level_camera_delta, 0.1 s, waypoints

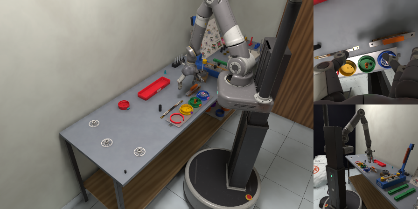R 219 1019 1510, -7 99 8, 84 1 54, 99, tips 0 -62 176, 30 125 157, 0 60 178, -30 122 159. Base. Camera 1949, 0 62 78, 100 0 0

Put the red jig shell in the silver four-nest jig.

R470500494499469499501t500499500i500501500m500501500r500504496 B500500500
